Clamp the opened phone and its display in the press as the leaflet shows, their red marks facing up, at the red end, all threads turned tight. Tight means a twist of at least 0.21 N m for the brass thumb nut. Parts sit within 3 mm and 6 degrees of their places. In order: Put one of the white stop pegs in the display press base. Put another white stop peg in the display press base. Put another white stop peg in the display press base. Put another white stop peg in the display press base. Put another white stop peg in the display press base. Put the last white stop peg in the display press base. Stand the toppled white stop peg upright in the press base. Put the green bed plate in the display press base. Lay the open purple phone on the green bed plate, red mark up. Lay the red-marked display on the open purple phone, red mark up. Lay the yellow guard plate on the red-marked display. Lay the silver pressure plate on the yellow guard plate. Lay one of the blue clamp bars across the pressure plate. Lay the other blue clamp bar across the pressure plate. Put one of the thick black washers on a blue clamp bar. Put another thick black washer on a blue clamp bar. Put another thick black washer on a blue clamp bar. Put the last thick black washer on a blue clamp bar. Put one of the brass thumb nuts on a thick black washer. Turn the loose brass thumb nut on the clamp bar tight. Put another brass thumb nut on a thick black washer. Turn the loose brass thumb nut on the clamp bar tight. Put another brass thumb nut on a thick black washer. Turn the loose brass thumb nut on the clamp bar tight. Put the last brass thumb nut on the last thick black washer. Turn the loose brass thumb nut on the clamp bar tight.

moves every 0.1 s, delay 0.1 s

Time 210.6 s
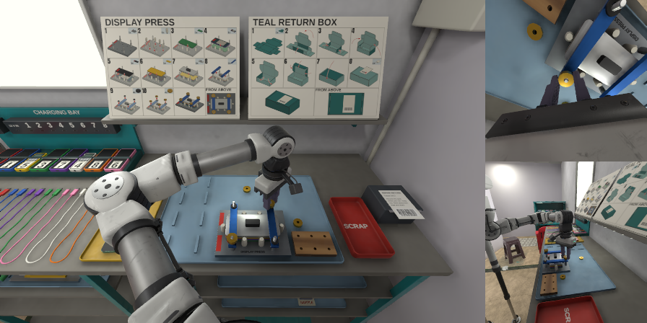C538 R520627353500600500422500437027e439577314 E500538

R498499502501559500500
R498499502501559500500
R498499502501560500500
R498499502501556500511
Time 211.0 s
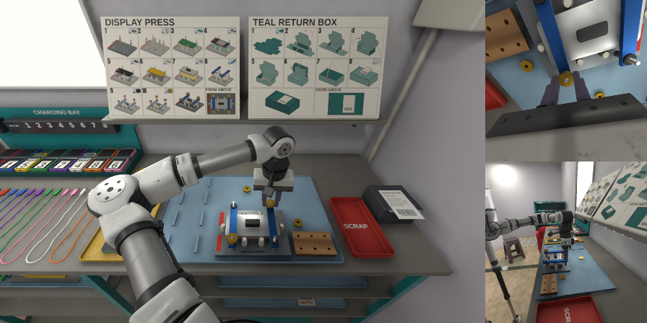C538 R520627353500600500401500516027e439579314 E500538

R499499502501538500500
R499499502501518500500
R499499502501504500500
R499499502501494500500e500502500
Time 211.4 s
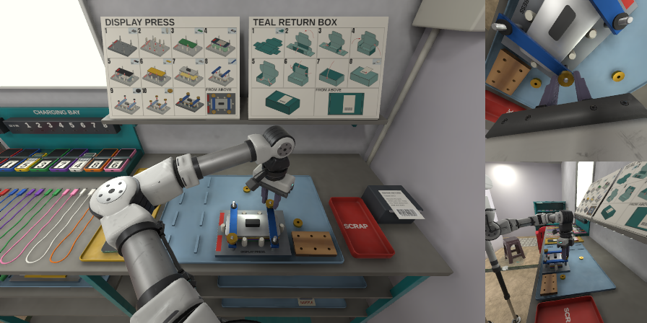C538 R520627353500600500418500558036e439581314 E500538

R500500500501474500500
R500500500500454500500
R500500500500443500500
R500500500500440500500e499495499
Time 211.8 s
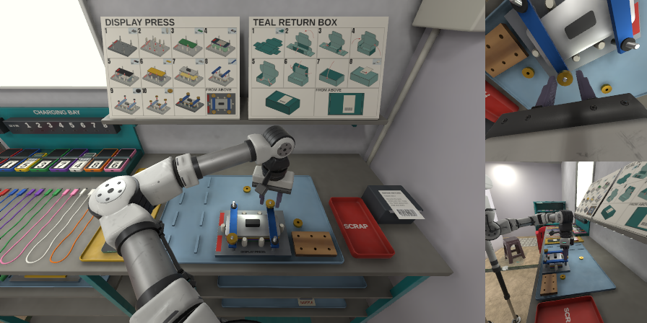C538 R519627353500600501401500516038e439580314 E500538

R500500500500440500500
R500500500500440499500
R500500500500440499500
R500500499500440499500e498496498
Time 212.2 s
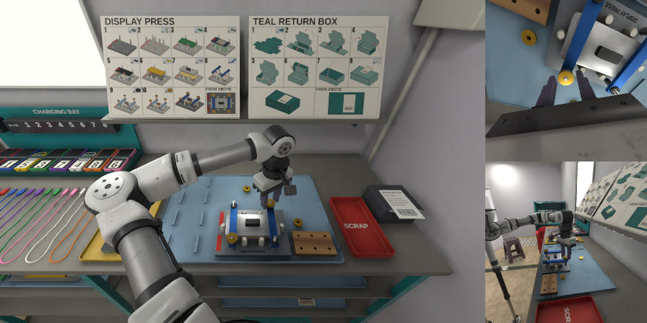C538 R519626353500600501423501436038e439577314 E500538

R500500500500440500500
R500500500500441500500
R500500500500441500500
R500500500500440499500e500494499
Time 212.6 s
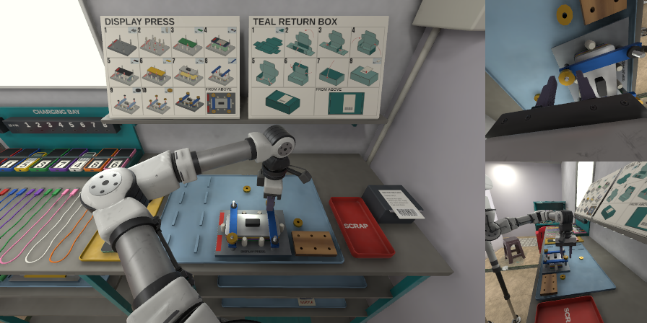C538 R519626353499600501498501400038e439574313 E500538

R500500500500440499500
R500500500500440499500
R500500500500440500500
R500500500500440500500
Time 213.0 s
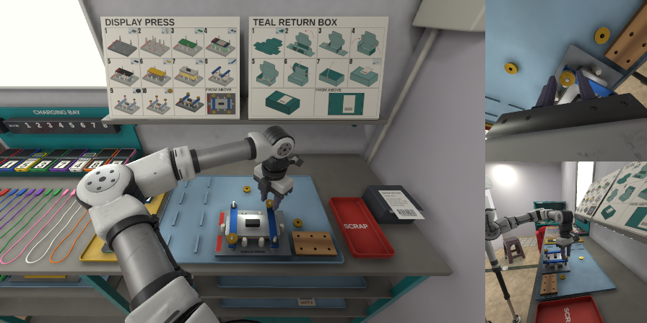C538 R519627353500600501574501433038e439571313 E500538

R500500500500440500500e501492499
R500500500500444500480
R500500500500462500500
R500500500500483499500
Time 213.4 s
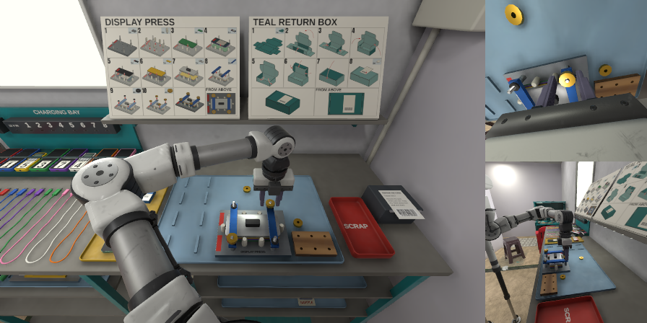C538 R519626353499600501600501508038e439567312 E500538

R500500500500495499500
hold
hold
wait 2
R499500500500523501500
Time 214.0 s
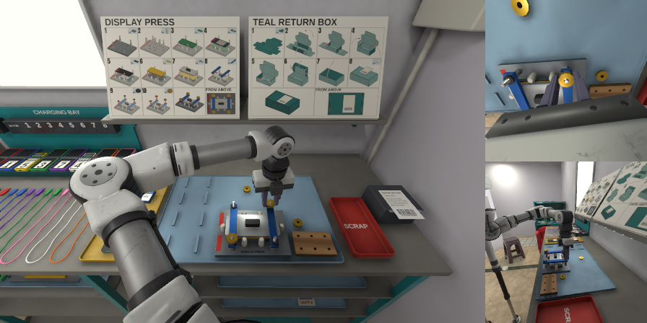C538 R520627353500600501599499516027e439567312 E500538

R499500500500546501500
R499500500500558501500
R498500500500556501500
R498499500500543501500
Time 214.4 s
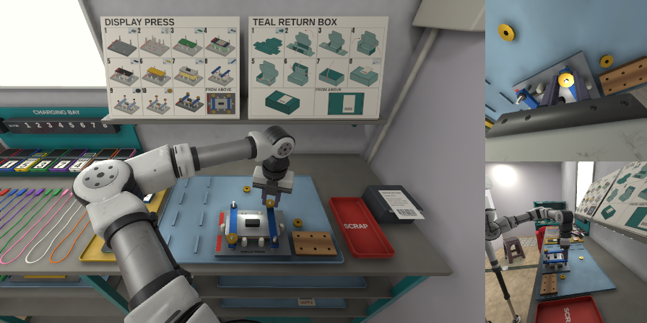C538 R520627353500600501594500465027e439569312 E500538

R498499500500529501500
R498499500501522501500
R498499500501520501500
R498499500500519501500
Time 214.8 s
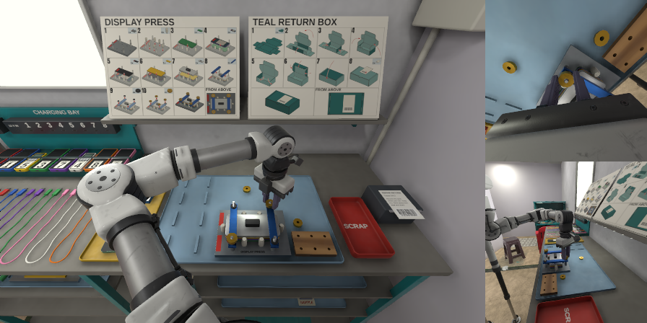C538 R520627353500600501567500426027e439571313 E500538

R497499501500522501500
R497499501500535501500
R497499501500546501500
R497499501501541501500
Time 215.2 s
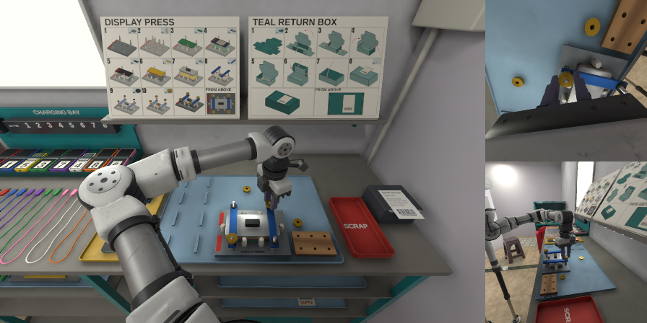C538 R520627353500600501537501407027e439573313 E500538

R497499501501529501500
R497499501501522501500
R497499501500520501500
R497499502500519501500
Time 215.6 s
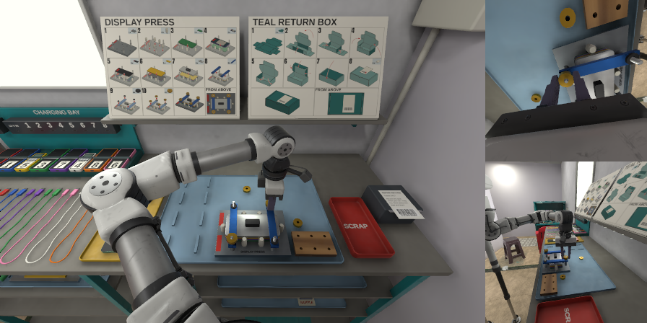C538 R520627353500600501490501400027e439575313 E500538

R497499502501522501500
R497499502501535501500
R497499502501545501500
R497499502501535501500e500508501
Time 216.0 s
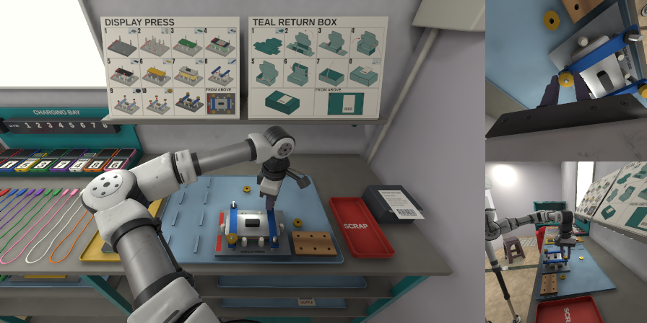C538 R520627353500600500456501410027e439576313 E500538

R497499502501519501500
R497499503501509501500
R497499503501507501500
R498499503501506501500
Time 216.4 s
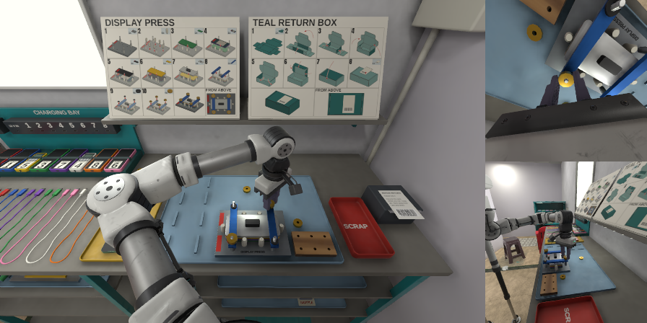C538 R520627353500600500428500431027e439579314 E500538

R498499503501507501500
R498499503501511501500
R497499503501515501500
R497499503501517501500
